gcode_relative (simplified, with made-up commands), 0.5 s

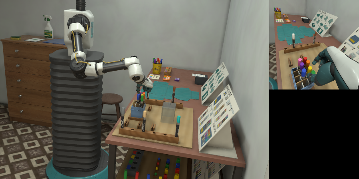R 440 -338 198, -17 43 -89, 81 57 12, 16, tips 16 26 125, 15 68 126, 7 44 71, -10 41 63, -21 39 56. Base. Camera 411 -1879 731, -1 95 -32, 100 3 7

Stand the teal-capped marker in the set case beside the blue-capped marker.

G91 G1 X36.9 Y-51.1 Z0.6 A0.2 B-0.7 C-19.6 S15.7
M100 (middle) 0.1 -0.4 2.5
M100 (ring) 0.0 -0.6 1.1
M100 (little) -0.2 -0.3 2.1
